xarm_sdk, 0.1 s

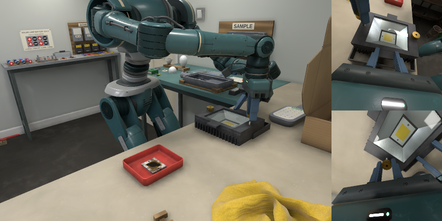R 537 -98 83, 0 -1 -100, -54 84 -1, 26. L 476 2 51, -19 -80 -57, -97 24 0, 39. Base. Camera 727 -794 375, -56 74 -37, 80 59 -3
right.set_servo_cartesian([537.0, -97.7, 83.0, -179.4, -0.2, -147.1])
right.set_gripper_position(198)
left.set_servo_cartesian([475.9, 2.0, 51.3, -179.6, -55.4, -103.9])
left.set_gripper_position(305)
base.move(0.0, 0.0, 0.0)

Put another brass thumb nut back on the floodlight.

right.set_servo_cartesian([534.4, -100.2, 76.0, -179.5, -0.3, -147.1])
right.set_gripper_position(0)
left.set_servo_cartesian([475.3, 1.1, 50.2, -179.7, -55.5, -103.5])
left.set_gripper_position(0)
